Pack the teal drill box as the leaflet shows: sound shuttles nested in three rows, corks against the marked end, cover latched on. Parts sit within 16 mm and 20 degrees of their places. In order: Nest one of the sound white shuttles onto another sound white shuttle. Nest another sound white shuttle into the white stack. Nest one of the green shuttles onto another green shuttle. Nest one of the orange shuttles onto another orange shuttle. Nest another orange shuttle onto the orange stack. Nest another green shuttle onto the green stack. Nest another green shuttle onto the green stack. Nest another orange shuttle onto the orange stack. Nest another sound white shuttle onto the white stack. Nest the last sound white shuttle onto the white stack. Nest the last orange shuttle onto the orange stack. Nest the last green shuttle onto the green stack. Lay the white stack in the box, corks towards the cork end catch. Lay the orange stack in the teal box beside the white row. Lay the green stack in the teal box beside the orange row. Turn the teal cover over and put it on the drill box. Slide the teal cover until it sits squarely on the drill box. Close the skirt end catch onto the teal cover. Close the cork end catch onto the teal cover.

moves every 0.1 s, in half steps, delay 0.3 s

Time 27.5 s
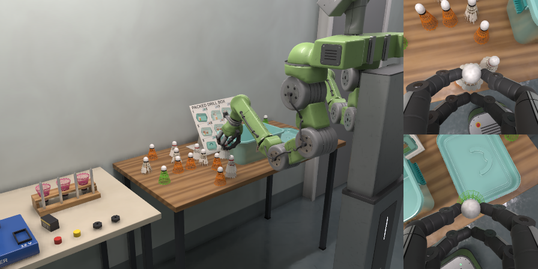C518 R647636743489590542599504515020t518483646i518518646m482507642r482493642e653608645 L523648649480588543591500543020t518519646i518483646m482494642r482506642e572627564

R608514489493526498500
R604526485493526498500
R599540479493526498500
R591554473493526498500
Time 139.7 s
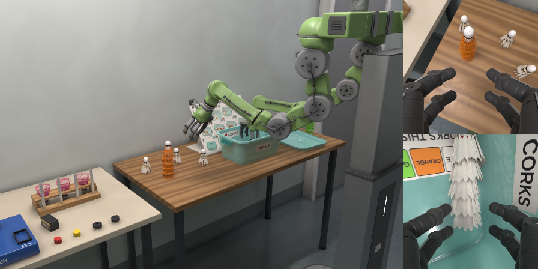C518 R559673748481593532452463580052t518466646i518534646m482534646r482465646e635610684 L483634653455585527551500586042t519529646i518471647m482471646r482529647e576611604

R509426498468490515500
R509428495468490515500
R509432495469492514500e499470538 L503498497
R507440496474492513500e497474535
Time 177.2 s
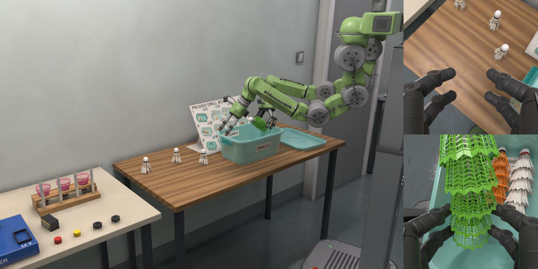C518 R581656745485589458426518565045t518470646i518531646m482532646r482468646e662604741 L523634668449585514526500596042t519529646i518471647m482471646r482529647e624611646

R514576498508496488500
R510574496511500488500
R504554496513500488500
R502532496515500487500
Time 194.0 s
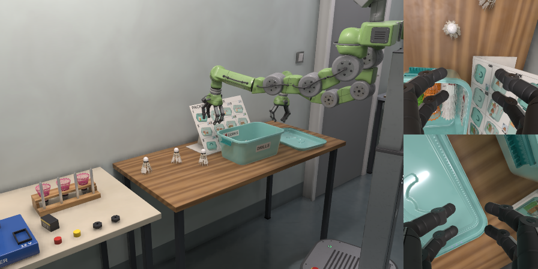C518 R611660797489599495402489486040t518472647i518527646m482528646r482473646e675616750 L507639727488598513433482572065t519541646i518459647m482460646r482540647e582582680

B485504482
B472508469
B468510464
B475508473
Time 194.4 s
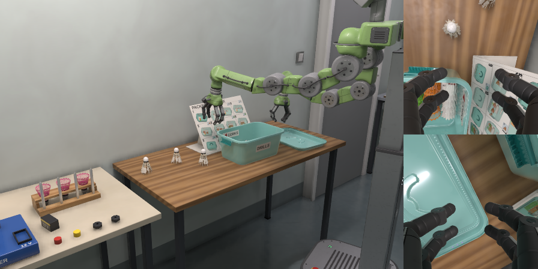C518 R613660797489599496401489487040t518472647i518527646m482528646r482473646e675616749 L508639728488598513434483573065t519541646i518459647m482460646r482540647e582582680

hold
hold
hold
hold
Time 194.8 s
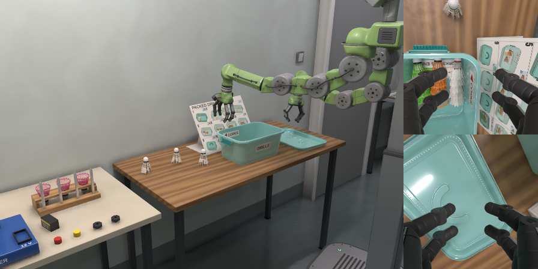C518 R633659793488599497401488496040t518472647i518527646m482528646r482473646e690616741 L523637733488598515441481578065t519541646i518459647m482460646r482540647e591583680

hold
L513486491
hold
hold
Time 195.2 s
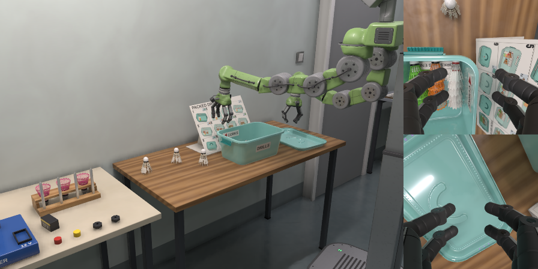C518 R629661795490599496401489496040t518472647i518527646m482528646r482473646e689616742 L519641736490599513440483578065t519541646i518459647m482460646r482540647e591582681

hold
L497504503
hold
R495500494501492499500
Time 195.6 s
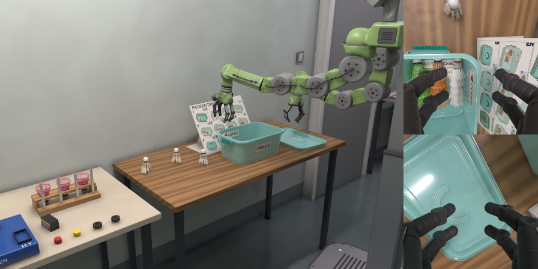C518 R632659793488599497401488496040t518472647i518527646m482528646r482473646e690616741 L522638734489598514440482578065t519541646i518459647m482460646r482540647e591582680

R488496487503482497500
R478496482503474495500
R470498481503468495500
R464500481505464493500
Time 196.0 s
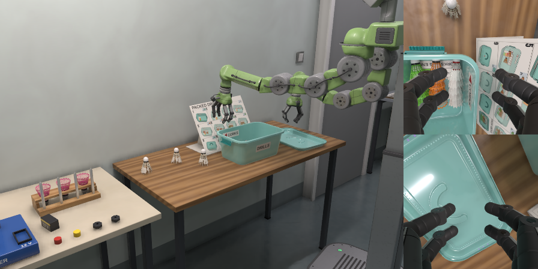C518 R629660794490599497401489492040t518472647i518527646m482528646r482473646e689616741 L521639735489598514440483578065t519541646i518459647m482460646r482540647e591582680

R460500479505462493500
R464500481505466493500
R471500483503470495500
R478498485503474497500
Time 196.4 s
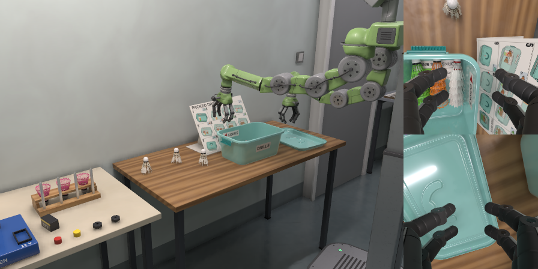C518 R623660790495600498405495468040t518472647i518527646m482528646r482473646e684615742 L521639734489598514440482578065t519541646i518459647m482460646r482540647e591582680

R482498486503480497500
R489498491501488499500
hold
hold
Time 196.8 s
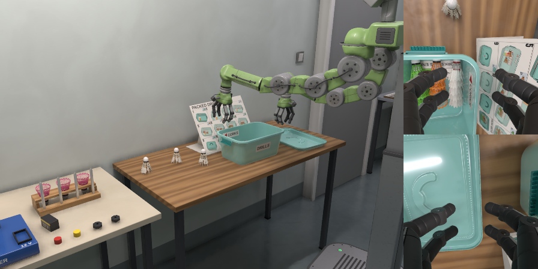C518 R617660787499600499414499449040t518472647i518527646m482528646r482473646e678613741 L521639734489598514440482578065t519541646i518459647m482460646r482540647e591582680

hold
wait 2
R504498499
hold
hold
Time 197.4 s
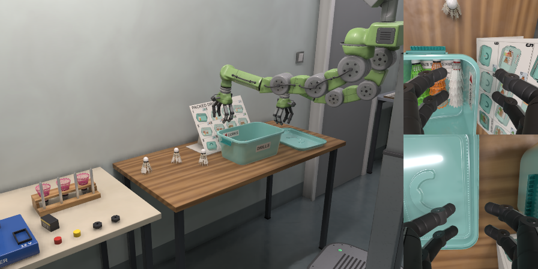C518 R616660786500600500416500446040t518472647i518527646m482528646r482473646e677613741 L521639734489598514440482578065t519541646i518459647m482460646r482540647e591582680

R500520497
R497544494
R498562491
R498570491
R498578491
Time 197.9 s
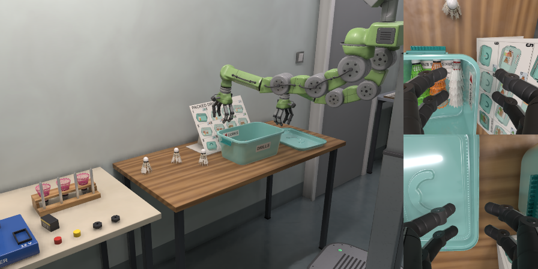C518 R616664786500600499416500446040t518472647i518527646m482528646r482473646e677613741 L521639734489598514440482578065t519541646i518459647m482460646r482540647e591582680

R499576493
R500566494
R502556496
R501542499
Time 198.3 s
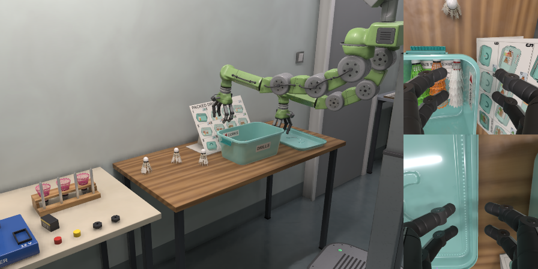C518 R615679784501600499416500446040t518472647i518527646m482528646r482473646e678618740 L521639734489598514440482578065t519541646i518459647m482460646r482540647e591582680

R503528500503502500500
R501514499
R503504497501500501500
hold
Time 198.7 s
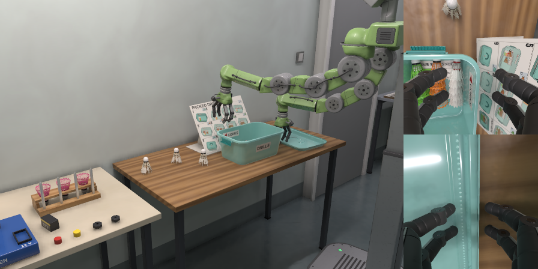C518 R614690784501600499416500446040t518472647i518527646m482528646r482473646e677620740 L521639734489598514440482578065t519541646i518459647m482460646r482540647e591582680

Rt500503500i500498500m500498500r500502500
Rt500505500i500495500m500496500r500505500
Rt500505500m500496500
Rt500505500i500495500m500496500r500505500
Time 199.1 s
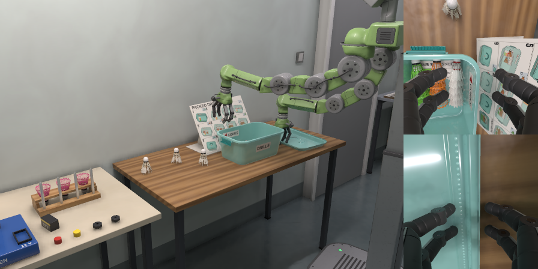C518 R614691784500600500416500446040t518472647i518527646m482528646r482473646e678621739 L521639734489598514440482578065t519541646i518459647m482460646r482540647e591582680

Rt500505500i500495500m500496500r500505500
Rt500505500i500495500m500496500r500505500
Rt500505500i500495500m500496500r500505500
Rt500505500i500495500m500496500r500505500
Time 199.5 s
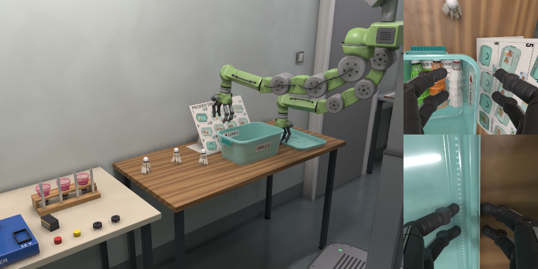C518 R614691784500600500416500446028t518478647i518522646m482523646r482478646e678621739 L521639734489598514440482578065t519541646i518459647m482460646r482540647e591582680

Rt500505500i500495500m500496500r500505500
Rt500505500i500501500m500496500r500505500
Rt500505500i500502500m500496500r500505500
Rt501500500i500502500m500496500r500505500
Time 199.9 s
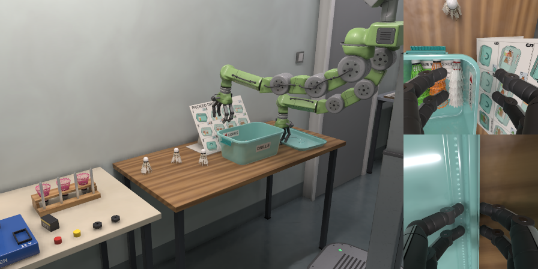C518 R614691784500600500416500446017t518484647i518517647m482519646r482484646e678621739 L521639734489598514440482578065t519541646i518459647m482460646r482540647e591582680

Rt500499500m500501500r500505500
R501498499t500505498i500493498m500494498r500506498
Rt500514494i500481492m500482492r500518491
Rt500521489i500471485m500470485r500528483
R501496499t500520489i500469483m500469483r500529482
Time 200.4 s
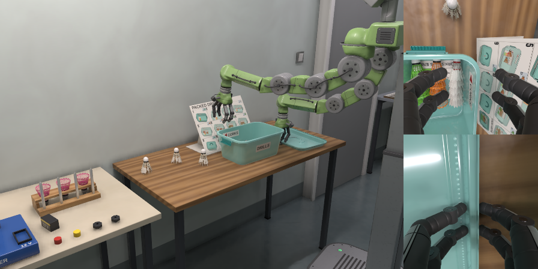C518 R614691784500600500416500446015t519487647i518518647m482516647r482488647e678621739 L521639734489598514440482578065t519541646i518459647m482460646r482540647e591582680

R506482500t500514493m500470483r500523487
R507466502t500508497i500471484m500470483r500517492
R512448505
R516432509m500472484
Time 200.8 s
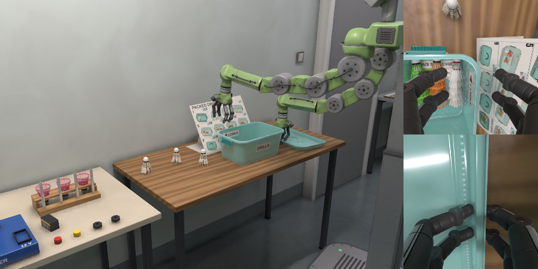C518 R614691784501600501416501446000t519499640i518512645m482512645r482499641e677621739 L521639734489598514440482578065t519541646i518459647m482460646r482540647e591582680

R521416511497500505500
R523404514495500507500e509484513
R527398516494500508500t500511495i500475485e508482517
R529394517494500508500
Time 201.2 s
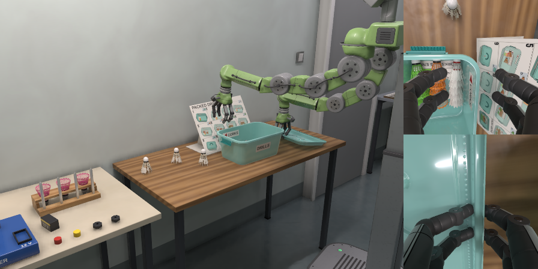C518 R616681785501600501416501446000t519498642i518510644m482510645r482498642e679620739 L521639734489598514440482578065t519541646i518459647m482460646r482540647e591582680

R526396517492502509500
R522394515491504511500
R513394512491508514500
R504394507491512514500t500514492i500476486m500475485r500521488
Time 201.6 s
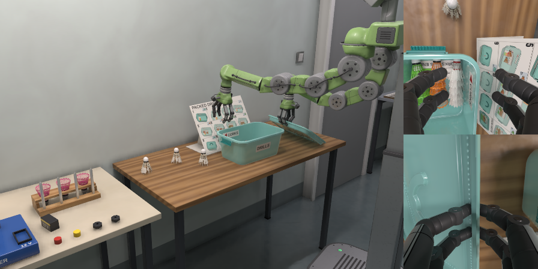C518 R621661788494600497416494446000t519496643i518509644m482509644r482496643e682616741 L521639734489598514440482578065t519541646i518459647m482460646r482540647e591582680

R490392501492516515500
R482396498492520515500
R473404494492524518500
R471414494492526521500
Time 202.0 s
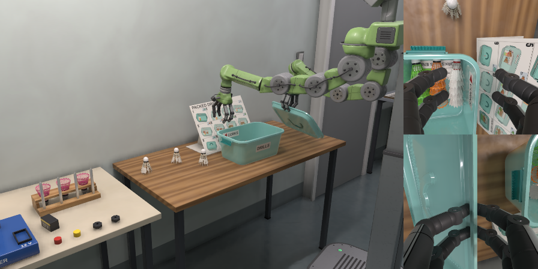C518 R623640790484598492414482452000t519496644i518509644m482509644r482496644e684606744 L521639734489598514440482578065t519541646i518459647m482460646r482540647e591582680

R469428493492528524500
R471442491493528522500
R471450491494528524500
R469456493496528525500
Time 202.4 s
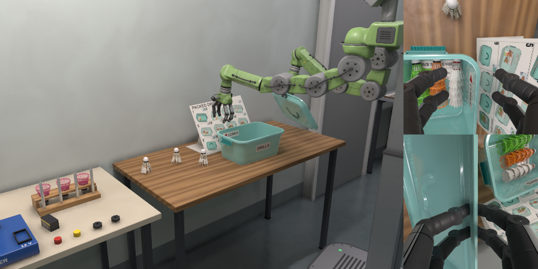C518 R617620790470595490411468468000t519496644i518509644m482509644r482496644e684595746 L521639734489598514440482578065t519541646i518459647m482460646r482540647e591582680

R469462493499528525500
R468466491499528525500
R469470490500528524500
R469474490500528524500
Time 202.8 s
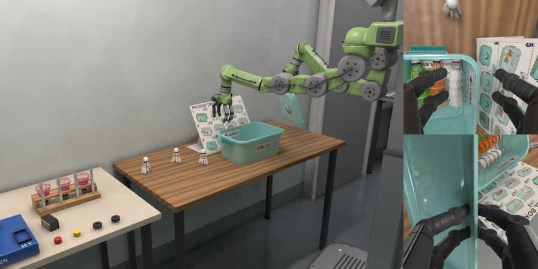C518 R610609789452588494413452488000t519496644i518509644m482509644r482496644e685595745 L521639734489598514440482578065t519541646i518459647m482460646r482540647e591582680

R469476490503528524500
R468478488506528524500t500513493m500475484r500520489
R467480490506528524500
R467484490506528524500
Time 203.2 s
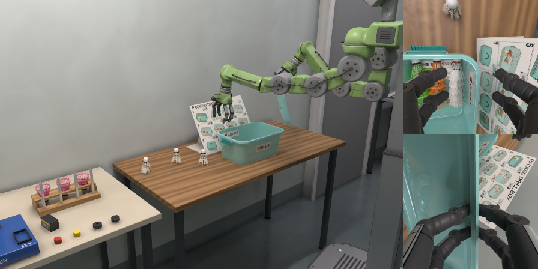C518 R602602788438578505422437505000t519496643i518509644m482509644r482496644e686600742 L521639734489598514440482578065t519541646i518459647m482460646r482540647e591582680

R469486490509528525500
R469488490510528523500
R467488490510528523500
R467490490511528522500
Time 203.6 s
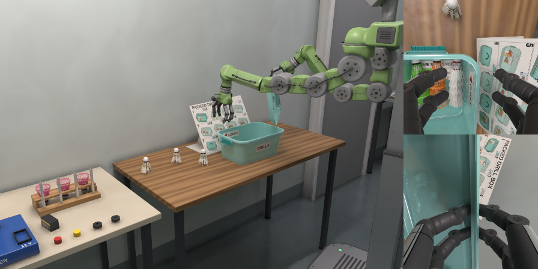C518 R594598786428566522437425518000t519496643i518509644m482509644r482496644e686606736 L521639734489598514440482578065t519541646i518459647m482460646r482540647e591582680

R467494490513528523500
R467496490514528522500
R467498490516528521500m500475484r500519490
R467498490516528521500
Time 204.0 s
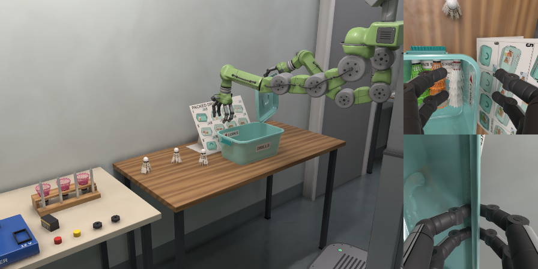C518 R587596785425552541454414523000t519496643i518509644m482509644r482496643e686612729 L521639734489598514440482578065t519541646i518459647m482460646r482540647e591582680

R467500490514528519500
R469500490515526516500
R474500491513522515500
R478500493512518513500
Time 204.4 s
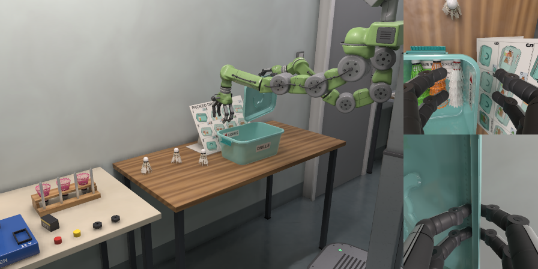C518 R579595784429535561472406521000t519496643i518509644m482509644r482496643e684617724 L521639734489598514440482578065t519541646i518459647m482460646r482540647e591582680

R485500495509514510500
R492500497507510507500
R497500497i500476485m500474484r500518491
R501498499501502501500
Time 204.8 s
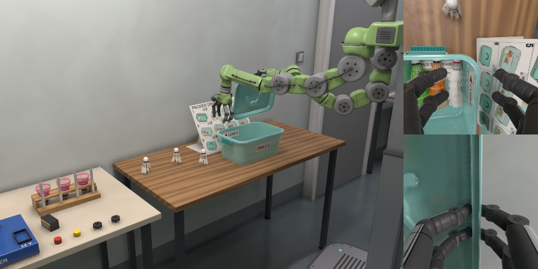C518 R573595783437522574486402516000t519496643i518509644m482509644r482496643e679618720 L521639734489598514440482578065t519541646i518459647m482460646r482540647e591582680

hold
hold
B499501500
B495506500
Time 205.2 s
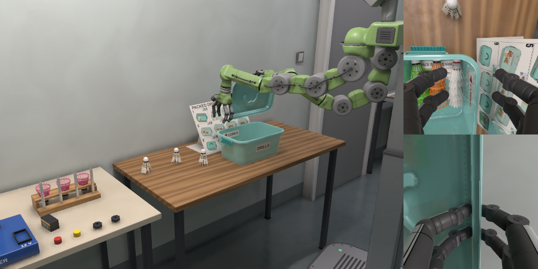C518 R572595783440518578489402514000t519497643i518509644m482509644r482496643e677618719 L521639734489598514440482578065t519541646i518459647m482460646r482540647e591582680

B489517500
B481530500
B475541499
B470548499
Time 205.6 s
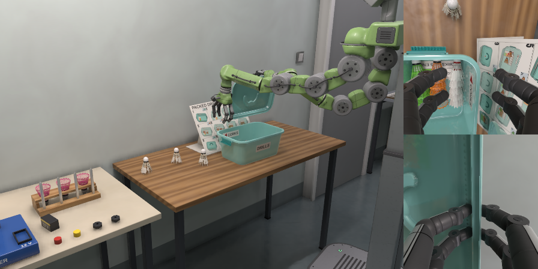C518 R572595782440518578489402514000t519497643i518509644m482509644r482496643e677618718 L521639734489598514440483578065t519541646i518459647m482460646r482540647e591582679

B467552500
Ri500475485r500517492 B466552500
B469549499
B474542499
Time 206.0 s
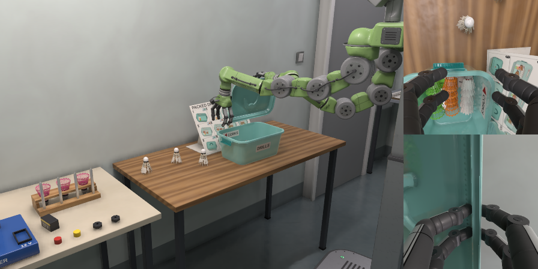C518 R570595764440518578489402514000t519497643i518509644m482509644r482496643e675618700 L519639716489598514440483578065t519541646i518459647m482460646r482540647e589582661

B479533500
B486521500
B494509500
hold
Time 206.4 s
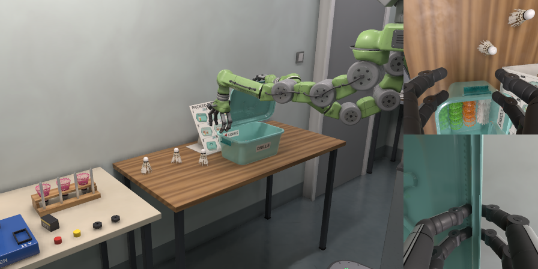C518 R566594738440517578489401514000t519497643i518509644m482509644r482496643e672618676 L515639690489598515440482578065t519541646i518459647m482460646r482540647e585582637

hold
hold
hold
hold
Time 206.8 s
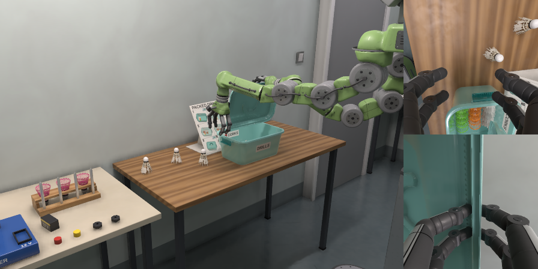C518 R565595732440517578489402514000t519497643i518509644m482509644r482496643e671618670 L515639684489598514440482578065t519541646i518459647m482460646r482540647e585581631

hold
hold
R503498503t500512494i500475484m500474483r500517492
hold
